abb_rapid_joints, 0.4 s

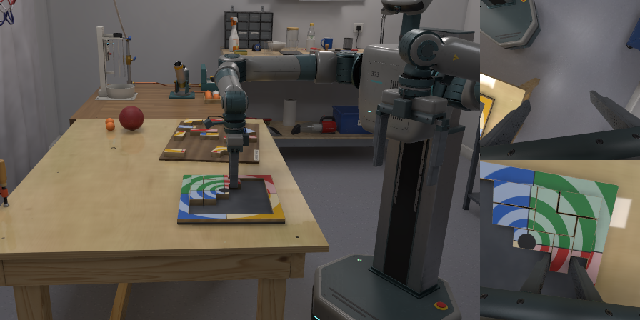R joints 89 35 -98 97 -92 82 94, 625 -179 34, -1 0 -100, -53 -85 1, 44. L joints 111 58 -95 92 101 -102 35, 603 427 258, 0 0 -100, 0 100 0, 128. Torso joints 598. Base. Camera 1484 1032 620, -56 -76 -33, -81 58 2
T_ROB_R: MoveAbsJ [89.3,35.0,-97.9,97.3,-91.6,82.1,94.1], vmax, fine, tool0;
T_ROB_R: g_MoveTo 44.0;
T_ROB_L: MoveAbsJ [110.9,57.8,-95.0,91.5,101.5,-102.3,34.5], vmax, fine, tool0;
T_ROB_L: g_MoveTo 128.0;
Set_torso [597.6];
Set_base [0.0,0.0,0.0];

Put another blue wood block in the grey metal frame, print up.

T_ROB_R: MoveAbsJ [92.7,36.6,-96.0,99.3,-88.5,85.4,92.7], vmax, fine, tool0;
T_ROB_L: MoveAbsJ [110.9,57.9,-95.0,91.6,101.5,-102.3,34.5], vmax, fine, tool0;
